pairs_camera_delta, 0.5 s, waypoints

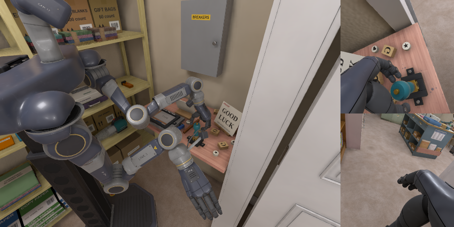R 128 279 531, 38 77 52, 32 42 -85, 96, tips 15 -12 123, 21 106 124, 4 106 125, -13 107 122, -28 104 102. L 148 67 852, -28 69 66, -87 -47 13, 51, tips 15 -14 124, 24 -81 126, 6 -79 125, -10 -40 62, -22 -40 55. Base. Camera 672, -4 -82 -58

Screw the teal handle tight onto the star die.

R: position x=+0 y=+0 z=+0 rotation rx=-0.1 ry=+0.0 rz=+0.0 | L: position x=+0 y=-1 z=+2 rotation rx=-2.3 ry=-46.9 rz=-33.0 grip=-1 thumb thumb_x=+0 thumb_y=+0 thumb_z=+0 index index_x=+0 index_y=+2 index_z=+0 middle middle_x=+0 middle_y=+0 middle_z=+0 ring ring_x=+0 ring_y=+0 ring_z=+4 little little_x=+0 little_y=+0 little_z=+4 | base forward=+0 left=+0 turn_left=+0.0
